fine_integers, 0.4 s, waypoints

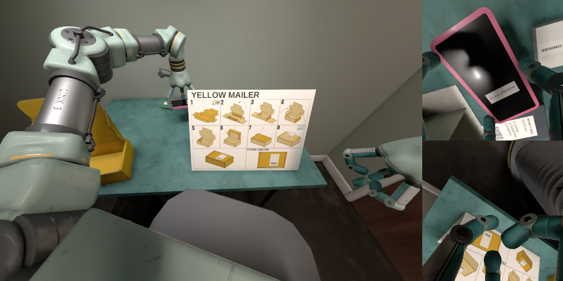R 351 -280 174, 2 14 -99, -50 86 11, 9, tips 0 0 147, 16 10 109, -16 10 108. L 619 320 119, 0 0 -100, 88 48 0, 109, tips 0 44 152, 59 -41 146, -59 -41 146. Base. Head 17 49. Camera 101 22 503, 63 19 -75, 30 -96 0
35149,-27988,17424,-8022,29706,2004,938,0,24,14671,1609,990,10856,-1638,953,10801,61907,31964,11906,15972,27040,62,10924,0,4391,15157,5947,-4113,14587,-5907,-4054,14558,0,0,0,2996,8511

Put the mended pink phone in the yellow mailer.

35197,-27970,17418,-8018,29695,2017,961,0,-41,14664,1540,1027,10911,-1588,917,10770,61935,31981,11923,15978,27049,56,9452,0,2774,14902,5860,-3373,14699,-5892,-3390,14632,-286,-5,1,3002,8508
